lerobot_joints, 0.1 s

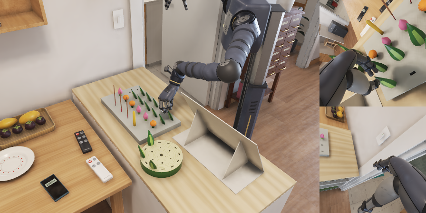R joints 145 56 -112 136 92 -78 78, 402 -181 455, 0 0 -100, 100 0 0, 96, tips 15 -12 123, 21 106 124, 4 106 125, -13 107 122, -28 104 102. L joints 62 70 -93 119 35 -82 97, 422 375 110, -19 7 -98, -77 -63 10, 13, tips 15 -34 124, 24 -62 125, 6 -61 125, -10 -40 66, -22 -39 59. Torso joints 822. Base. Camera 412 1485 959, 4 -80 -60, -100 -6 2
{"right_j1.pos": 144.6, "right_j2.pos": 55.9, "right_j3.pos": -112.0, "right_j4.pos": 135.8, "right_j5.pos": 91.6, "right_j6.pos": -77.9, "right_j7.pos": 77.8, "right_grip.pos": 100, "right_thumb_x.pos": 14.9, "right_thumb_y.pos": -12.0, "right_thumb_z.pos": 123.1, "right_index_x.pos": 21.1, "right_index_y.pos": 105.7, "right_index_z.pos": 124.2, "right_middle_x.pos": 4.0, "right_middle_y.pos": 106.2, "right_middle_z.pos": 125.3, "right_ring_x.pos": -12.5, "right_ring_y.pos": 106.7, "right_ring_z.pos": 121.6, "right_little_x.pos": -28.2, "right_little_y.pos": 104.4, "right_little_z.pos": 102.2, "left_j1.pos": 61.8, "left_j2.pos": 70.0, "left_j3.pos": -93.0, "left_j4.pos": 119.3, "left_j5.pos": 35.2, "left_j6.pos": -82.2, "left_j7.pos": 96.9, "left_grip.pos": 14, "left_thumb_x.pos": 15.0, "left_thumb_y.pos": -33.7, "left_thumb_z.pos": 124.1, "left_index_x.pos": 23.6, "left_index_y.pos": -62.1, "left_index_z.pos": 125.2, "left_middle_x.pos": 6.3, "left_middle_y.pos": -61.4, "left_middle_z.pos": 125.1, "left_ring_x.pos": -9.9, "left_ring_y.pos": -40.3, "left_ring_z.pos": 66.0, "left_little_x.pos": -21.7, "left_little_y.pos": -39.4, "left_little_z.pos": 59.2, "t1.pos": 822.3, "forward.pos": 0.0, "left.pos": 0.0, "turn_left.pos": 0.0}

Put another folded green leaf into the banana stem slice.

{"right_j1.pos": 144.6, "right_j2.pos": 56.0, "right_j3.pos": -112.0, "right_j4.pos": 135.8, "right_j5.pos": 91.6, "right_j6.pos": -77.9, "right_j7.pos": 77.8, "right_grip.pos": 100, "right_thumb_x.pos": 14.9, "right_thumb_y.pos": -11.9, "right_thumb_z.pos": 123.1, "right_index_x.pos": 21.1, "right_index_y.pos": 105.6, "right_index_z.pos": 124.3, "right_middle_x.pos": 3.9, "right_middle_y.pos": 106.2, "right_middle_z.pos": 125.3, "right_ring_x.pos": -12.6, "right_ring_y.pos": 106.7, "right_ring_z.pos": 121.6, "right_little_x.pos": -28.2, "right_little_y.pos": 104.3, "right_little_z.pos": 102.2, "left_j1.pos": 59.2, "left_j2.pos": 68.5, "left_j3.pos": -93.9, "left_j4.pos": 118.2, "left_j5.pos": 32.4, "left_j6.pos": -81.1, "left_j7.pos": 99.4, "left_grip.pos": 1, "left_thumb_x.pos": 15.5, "left_thumb_y.pos": -39.1, "left_thumb_z.pos": 122.5, "left_index_x.pos": 22.6, "left_index_y.pos": -58.8, "left_index_z.pos": 124.2, "left_middle_x.pos": 6.3, "left_middle_y.pos": -58.0, "left_middle_z.pos": 123.6, "left_ring_x.pos": -9.9, "left_ring_y.pos": -40.3, "left_ring_z.pos": 64.5, "left_little_x.pos": -21.1, "left_little_y.pos": -39.4, "left_little_z.pos": 58.2, "t1.pos": 822.4, "forward.pos": 0.0, "left.pos": 0.0, "turn_left.pos": 0.0}
